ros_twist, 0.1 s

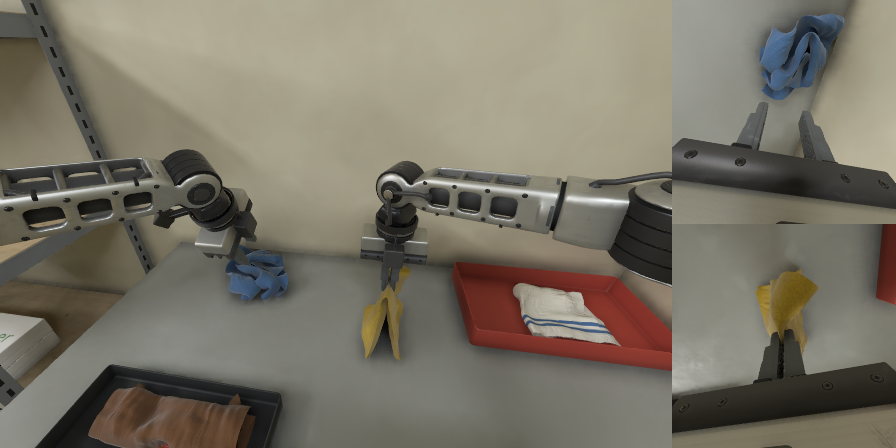R 528 -151 125, 1 -1 -100, -26 -97 0, 4. L 595 120 181, 45 -12 -88, 85 -22 47, 39. Base. Head -6 32. Camera 129 -9 513, 85 -9 -52, -10 -100 0

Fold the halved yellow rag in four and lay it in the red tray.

right_twist: {linear: {x: 0.003, y: -0.005, z: 0.111}, angular: {x: -0.01, y: -0.03, z: 0.00}}
right_gripper: {position: 0.003}
left_twist: {linear: {x: 0.000, y: 0.000, z: 0.000}, angular: {x: 0.00, y: 0.00, z: 0.00}}
left_gripper: {position: 0.039}
cmd_vel: {linear: {x: 0.000, y: 0.000}, angular: {z: 0.00}}
head: {pan: 0.00, tilt: 0.00}
